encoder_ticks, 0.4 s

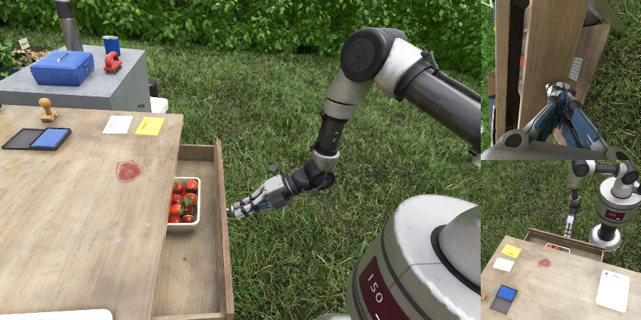R joints 63 69 114 119 55 -93, 400 -323 45, 81 0 -59, -59 0 -81, 0. Torso joints 86. Camera 521 200 626, -15 -79 -59, -99 10 11
2767,2834,3347,3400,2679,987,0,86

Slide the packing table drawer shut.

2609,2856,3200,3483,2615,1111,0,86
